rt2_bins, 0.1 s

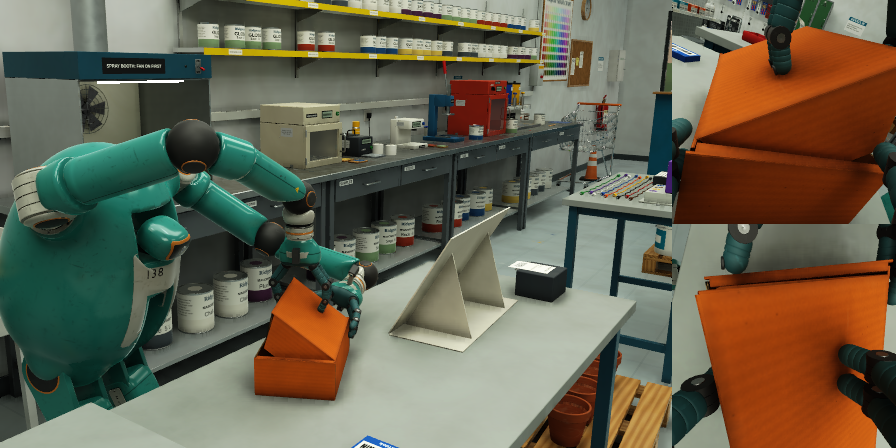R 459 32 935, 2 1 -100, 99 12 2, 75, tips 0 -46 145, 12 46 147, -12 46 147. L 491 105 883, -15 -98 -13, -95 10 31, 126, tips 0 73 145, 12 -72 147, -12 -74 146. Base. Camera 924 -1290 1438, -27 93 -23, 96 28 1

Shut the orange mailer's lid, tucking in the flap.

0 127 127 124 130 119 129 135 128 128 128 128 128 128 128 128 128 128 128 128 128 128 128 23 128 128 128 128 128 128 128 128 128 128 128 128
